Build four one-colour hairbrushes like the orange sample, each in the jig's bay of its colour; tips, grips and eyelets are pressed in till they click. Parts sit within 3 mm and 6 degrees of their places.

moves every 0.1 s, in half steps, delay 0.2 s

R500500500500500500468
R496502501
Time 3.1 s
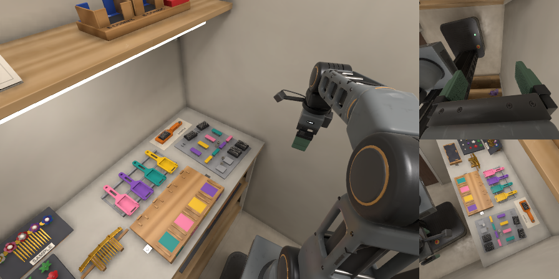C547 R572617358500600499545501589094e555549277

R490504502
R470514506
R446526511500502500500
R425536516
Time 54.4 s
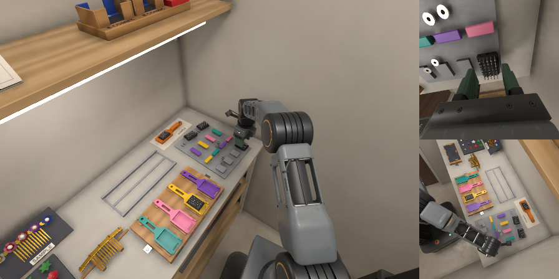C547 R540680410500600500562500579048e547589336

R498502501
R498504501
R500512500
R500518500
R500522500
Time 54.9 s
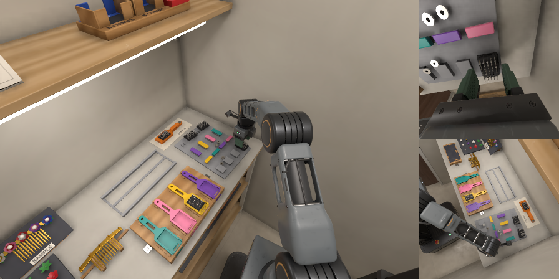C547 R540681410500600500562500579048e547589336

R500520500
R500514500
R501508502
hold
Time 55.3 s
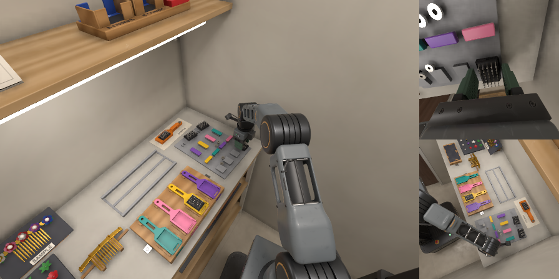C547 R540685410500600500562500579048e547592337

hold
R499500498500500500460
R499500498500500500460
R500500500500500500460
R500500500500500500460
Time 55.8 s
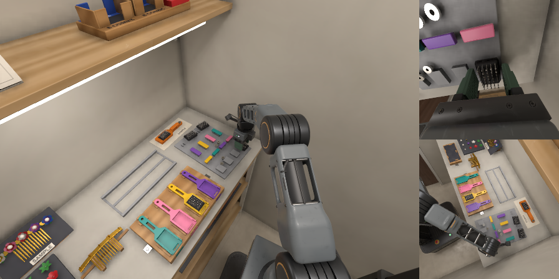C547 R540686410500600500562500579048e547592338

R500500500500500500464
hold
hold
hold
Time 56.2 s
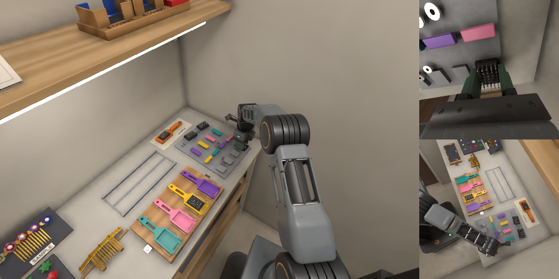C547 R540686410500600500562500579035e547592338

hold
hold
hold
R500490500
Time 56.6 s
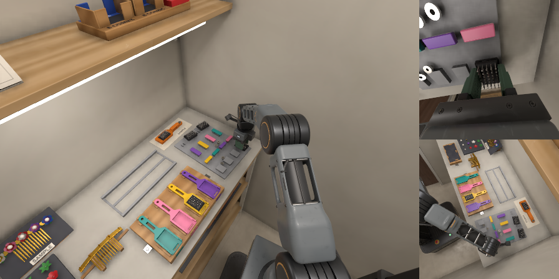C547 R540686410500600500562500579035e547592338

R499476498
R497454491
R490440478
R480450452
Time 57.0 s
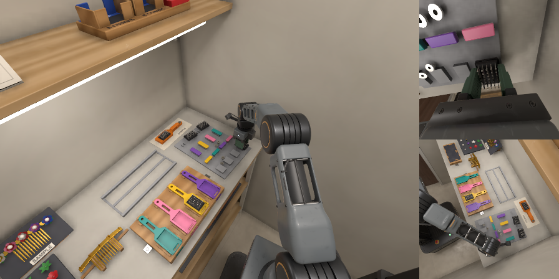C547 R540683410500600500562500579035e547591337

R473472425498498501500
R467490408
R462498401500498500500
R461500397500498500500
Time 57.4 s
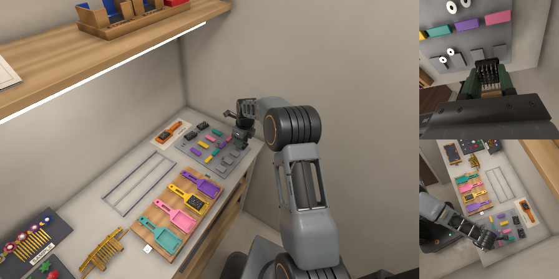C547 R536674400500600500561500579035e545579329

R461500397498496501500
R461500397
R461500397
R461500397500498500500
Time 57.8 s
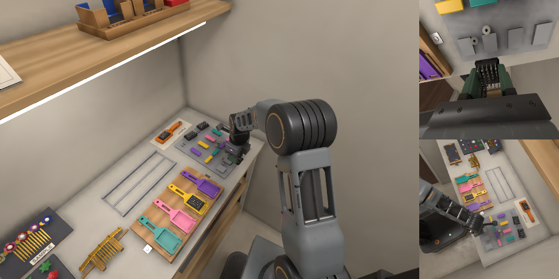C547 R528673378500600501560500580035e542567316

R461502399500496500500
R464504407
R468506416498498501500
R478512440
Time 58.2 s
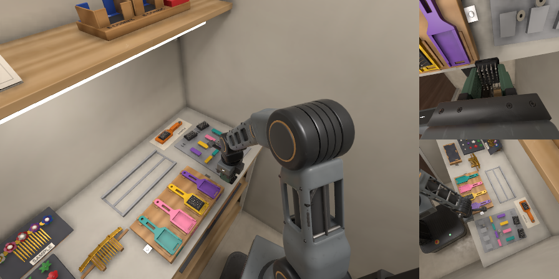C547 R520673356500600501558499581035e539559304

R488518466
R493522488
R497522497
R500514500
